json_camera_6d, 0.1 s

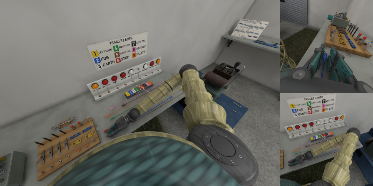R -221 299 688, -78 61 -9, -56 -62 55, 17. Base. Head -26 49. Camera 747, 0 -66 -76
{"arm": {"position": [-0.221, 0.299, 0.688], "rotation": [-0.279, -0.483, -0.830, -0.555, -0.624, 0.550], "gripper": 0.017}, "base": [0.000, 0.000, 0.000], "head": [-0.455, 0.855]}

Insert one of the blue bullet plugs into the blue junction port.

{"arm": {"position": [-0.221, 0.299, 0.688], "rotation": [-0.281, -0.483, -0.829, -0.552, -0.626, 0.551], "gripper": 0.017}, "base": [0.000, 0.000, 0.000], "head": [-0.452, 0.855]}
